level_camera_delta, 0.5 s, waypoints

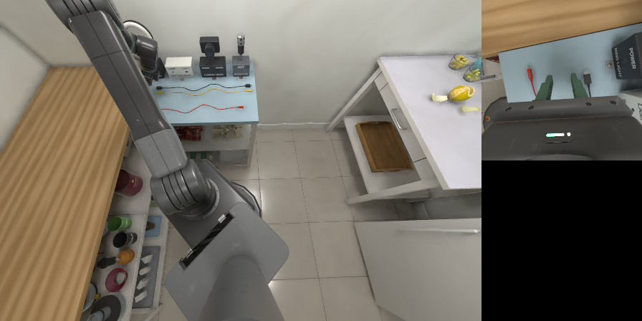R -488 637 687, -47 88 3, 7 1 100, 36. Base. Camera 720, 0 93 38, 100 0 0

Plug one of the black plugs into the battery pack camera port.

R513526544500487500497 B500500500
